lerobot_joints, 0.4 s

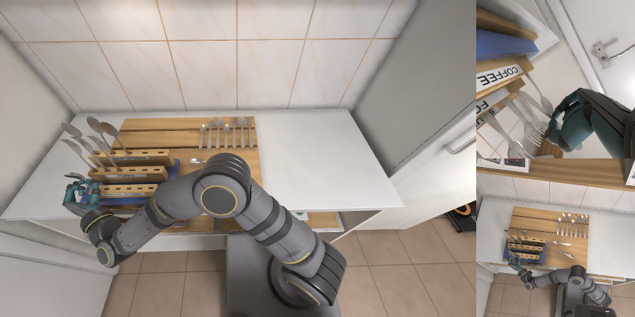R joints -52 46 39 98 26 -76 -141, 283 556 164, 96 14 22, -14 99 1, 0, tips 14 31 90, 16 46 92, 6 37 55. Torso joints 451. Base. Head -2 53. Camera 13 157 594, 60 -2 -80, -3 -100 0
{"j1.pos": -52.0, "j2.pos": 45.6, "j3.pos": 38.8, "j4.pos": 98.2, "j5.pos": 26.1, "j6.pos": -75.9, "j7.pos": -140.6, "grip.pos": 0, "thumb_x.pos": 14.5, "thumb_y.pos": 30.5, "thumb_z.pos": 89.9, "index_x.pos": 16.0, "index_y.pos": 45.6, "index_z.pos": 91.7, "middle_x.pos": 5.8, "middle_y.pos": 36.8, "middle_z.pos": 55.2, "t1.pos": 450.6, "forward.pos": 0.0, "left.pos": 0.0, "turn_left.pos": 0.0, "pan.pos": -1.9, "tilt.pos": 53.1}

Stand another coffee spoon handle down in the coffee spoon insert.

{"j1.pos": -47.6, "j2.pos": 42.4, "j3.pos": 42.4, "j4.pos": 99.1, "j5.pos": 32.0, "j6.pos": -66.2, "j7.pos": -139.6, "grip.pos": 0, "thumb_x.pos": 14.7, "thumb_y.pos": 32.7, "thumb_z.pos": 88.7, "index_x.pos": 16.5, "index_y.pos": 42.1, "index_z.pos": 89.7, "middle_x.pos": 5.8, "middle_y.pos": 36.8, "middle_z.pos": 55.4, "t1.pos": 450.6, "forward.pos": 0.0, "left.pos": -0.1, "turn_left.pos": 0.0, "pan.pos": -2.0, "tilt.pos": 53.1}
